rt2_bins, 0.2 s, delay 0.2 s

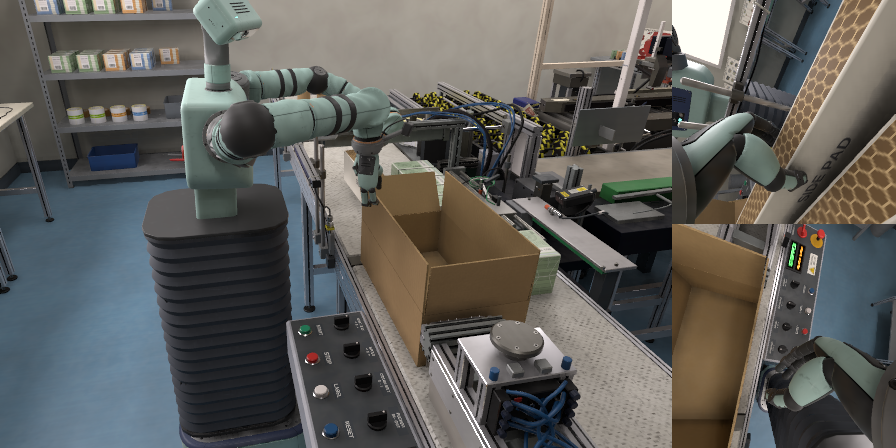R 338 -346 335, 37 53 -76, -44 -62 -65, 24, tips 12 21 104, 18 58 105, 3 58 105. L 480 220 151, 1 -34 -94, 100 2 1, 38, tips 13 -12 104, 17 -63 105, 3 -63 105. Base. Camera 28 -1322 780, 19 87 -46, 98 -22 0

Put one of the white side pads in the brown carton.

0 128 128 128 128 128 128 178 128 128 128 128 128 128 128 128 128 128 128 164 128 128 128 181 128 128 128 128 128 128 128 128 128 128 128 128
